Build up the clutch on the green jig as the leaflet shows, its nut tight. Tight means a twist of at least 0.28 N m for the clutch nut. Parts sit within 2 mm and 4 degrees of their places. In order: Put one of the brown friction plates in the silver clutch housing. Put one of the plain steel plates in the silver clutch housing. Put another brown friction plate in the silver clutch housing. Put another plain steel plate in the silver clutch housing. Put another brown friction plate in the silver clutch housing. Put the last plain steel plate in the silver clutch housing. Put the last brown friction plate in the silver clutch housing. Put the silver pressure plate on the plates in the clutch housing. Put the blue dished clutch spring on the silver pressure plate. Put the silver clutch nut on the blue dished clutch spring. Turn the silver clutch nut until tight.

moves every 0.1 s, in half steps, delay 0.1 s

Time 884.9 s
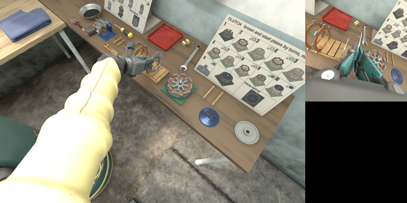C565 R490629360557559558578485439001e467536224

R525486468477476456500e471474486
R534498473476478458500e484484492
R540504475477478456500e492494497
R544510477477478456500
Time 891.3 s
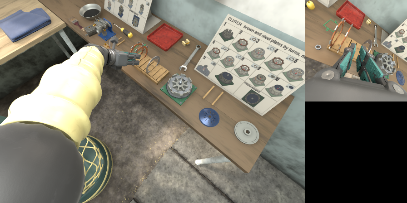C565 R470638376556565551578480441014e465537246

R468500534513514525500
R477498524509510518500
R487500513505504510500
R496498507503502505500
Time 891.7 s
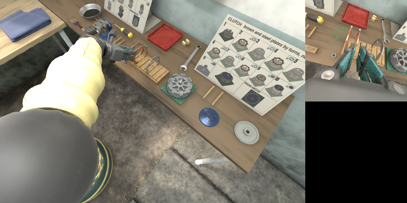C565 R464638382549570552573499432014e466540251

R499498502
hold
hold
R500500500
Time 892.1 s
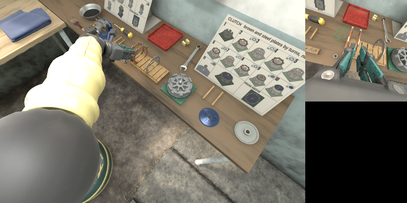C565 R464638383549570552573500432014e467540251

hold
hold
hold
R503504503
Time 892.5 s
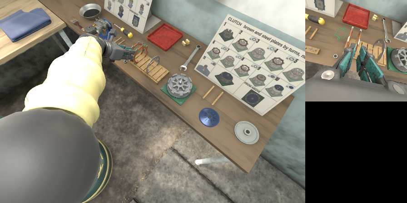C565 R464638383549570552573500432014e467541251

R508510509
R512518515
R516522516502500501500
R516522516
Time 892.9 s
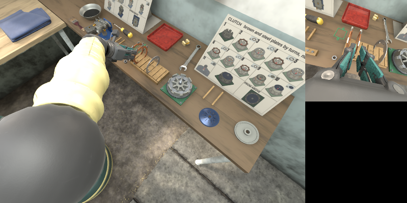C565 R466640385548570552573500432014e467542253

R515516513
R508510509
R501506504
R499502502e494496504
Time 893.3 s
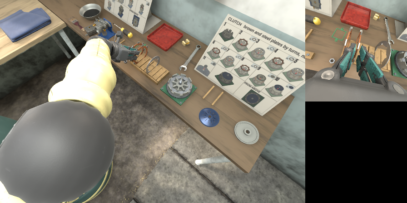C565 R469644387548570552573501432014e469545256

hold
hold
hold
R500500500500500500486
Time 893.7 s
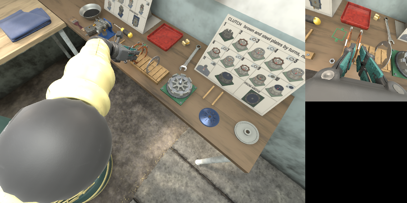C565 R469644388548570552573501432014e469544256

hold
hold
hold
hold
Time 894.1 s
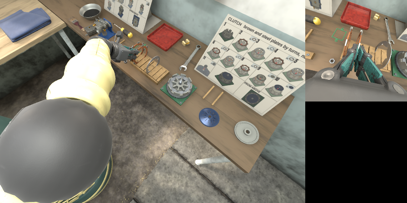C565 R469644388548570552573501432003e469544256

hold
hold
hold
R500492500
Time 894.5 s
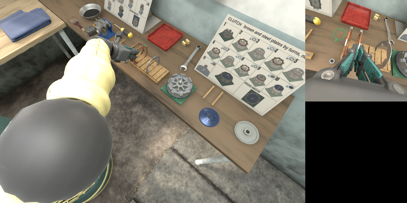C565 R469644388548570552573501432003e469544256

R498480499
R498458499499498497500
R494438498497498497500
R482418490493496489500
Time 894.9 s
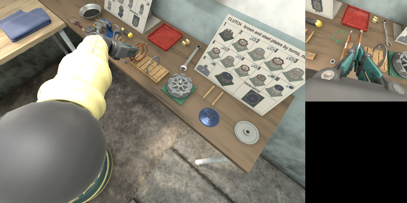C565 R469638387549570552574499432003e467542255

R470406482487494481500
R464400475482492477500
R470406471479490474500
R501432458475488467500
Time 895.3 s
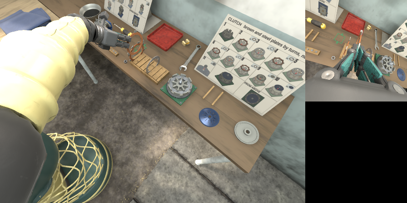C565 R462617383555568548576483437003e457531249

R537462445471486461500
R566498440469486460500
R581520439471486461500
R587530440471486461500
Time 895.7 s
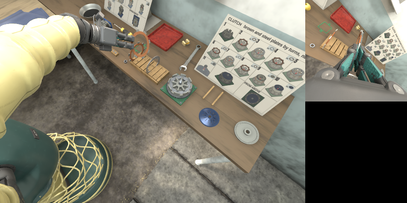C565 R472612371569560541572449453003e449523242

R587530440471486461500
R588530439471486461500
R588530439473486461500
R587532442473486461500
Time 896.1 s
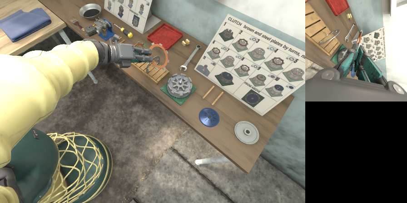C565 R491618358580546538557422474003e450523238

R581538445472486463500
R570550454475488467500
R558560464478490470500
R544568477481492475500
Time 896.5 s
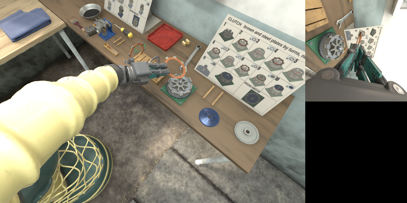C565 R508627347586532539536407495003e454526237

R530570485484492480500
R520562490489494484500
R515550492493496489500
R509530497496498494500
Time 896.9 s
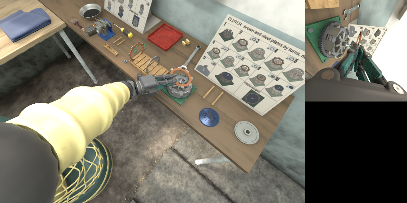C565 R514641344588523541522403507003e460533246

R504514499497500497500
hold
hold
hold
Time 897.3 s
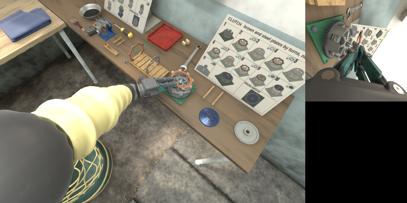C565 R515644344589522540520403509003e462535249

hold
hold
hold
hold
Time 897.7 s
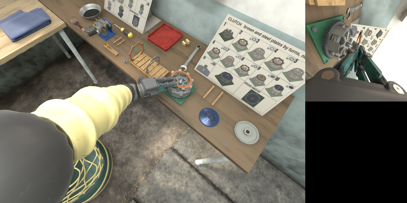C565 R515644344589522540521403509003e462535249

hold
hold
R501508498501498498500
R501516498
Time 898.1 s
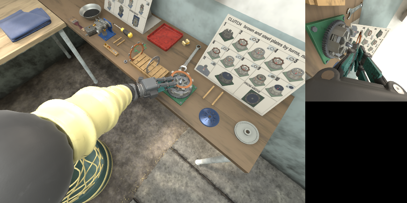C565 R515645344589522541520403509003e462535249

R500524500
R498526499
R498524499
R500520500
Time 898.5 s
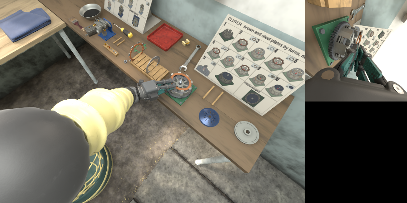C565 R515650344588522541520402509003e465538251

R500512500
hold
R498502499
hold
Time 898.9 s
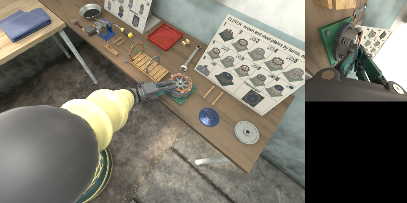C565 R515652344588522541520402509003e466540252

hold
hold
R499494502500500500514
R499492502500500500504
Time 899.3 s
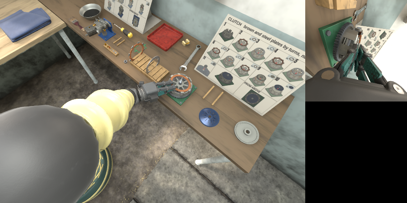C565 R515653344588522541520402509003e466540252

hold
R498498499
R496498499
R493496496
